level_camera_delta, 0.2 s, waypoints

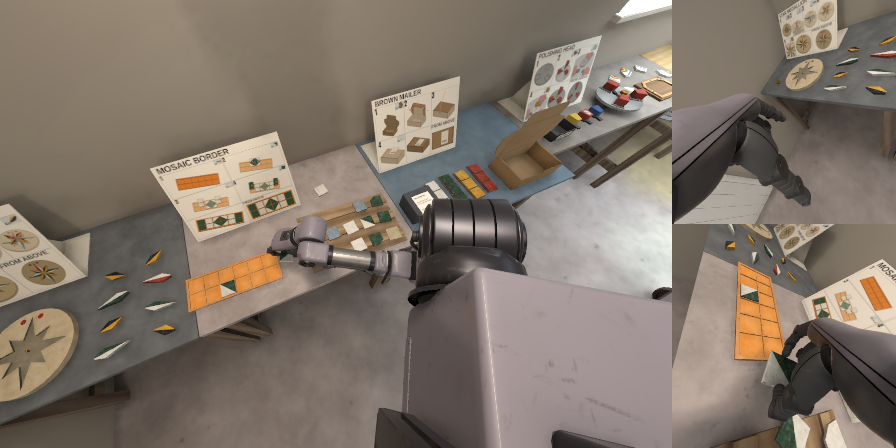R -169 782 310, 0 100 1, -98 0 20, 26, tips 15 18 109, 23 73 110, 5 45 63, -12 42 56, -28 40 51. L -448 560 -246, 0 100 0, 98 0 -20, 72, tips 15 12 123, 26 -105 125, 5 -44 74, -11 -40 66, -27 -38 60. Base. Head -78 61. Camera 848, 0 88 48, 100 0 0

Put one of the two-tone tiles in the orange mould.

R456501468500483500485t502512497i499488495m500500500r500500501l500500501 L500500500500500500500t500500500i500501500m500500500r500500500l500500500 B500500500 E501500
